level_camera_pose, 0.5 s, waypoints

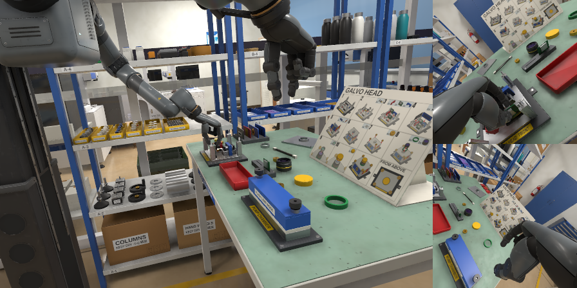R 133 56 531, -1 100 -1, 80 1 60, 23, tips 17 19 124, 26 73 125, 6 44 75, -13 40 67. L -39 303 1064, 0 100 -1, -98 0 -21, 6, tips 17 -37 123, 25 -59 124, 6 -59 125, -14 -42 56. Base. Camera 377, -2 28 96, 100 8 0
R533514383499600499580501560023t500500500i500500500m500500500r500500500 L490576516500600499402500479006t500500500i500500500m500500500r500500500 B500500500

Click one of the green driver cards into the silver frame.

Rm500500499 L490580516500600498402500479000t509453468i498528486m500527483 B500500499
